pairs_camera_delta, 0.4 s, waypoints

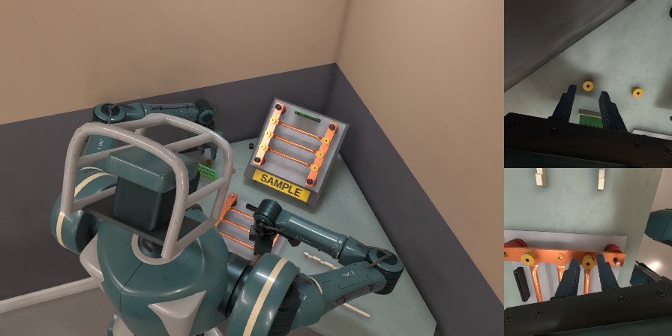R 36 246 1227, -3 61 79, -20 77 -61, 28. L -157 -50 1476, -2 62 78, 88 38 -28, 38. Base. Camera 1178, 2 -62 -78

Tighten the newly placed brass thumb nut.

R: position x=+1 y=+0 z=+0 rotation rx=+0.5 ry=-10.0 rz=-13.3 grip=-1 | L: position x=+0 y=+0 z=+0 | base forward=+0 left=+0 turn_left=+0.0
